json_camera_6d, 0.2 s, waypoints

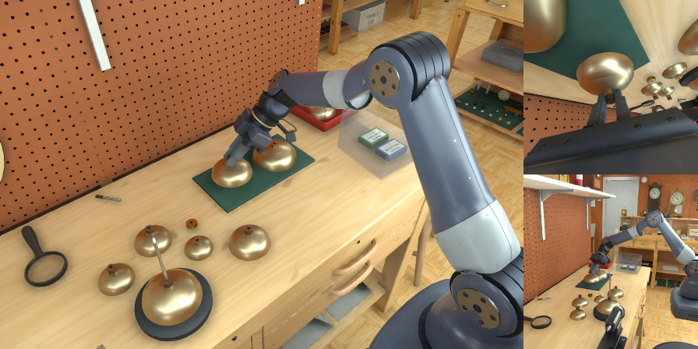R -78 -40 982, -60 68 41, 26 65 -71, 17. Base. Camera 715, -2 -74 -67
{"arm": {"position": [-0.078, -0.040, 0.982], "rotation": [0.755, 0.324, 0.571, 0.258, 0.654, -0.712], "gripper": 0.017}, "base": [0.000, 0.000, 0.000]}

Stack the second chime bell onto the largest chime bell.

{"arm": {"position": [-0.082, -0.070, 0.940], "rotation": [0.750, 0.313, 0.583, 0.279, 0.649, -0.707], "gripper": 0.000}, "base": [0.000, 0.000, 0.000]}
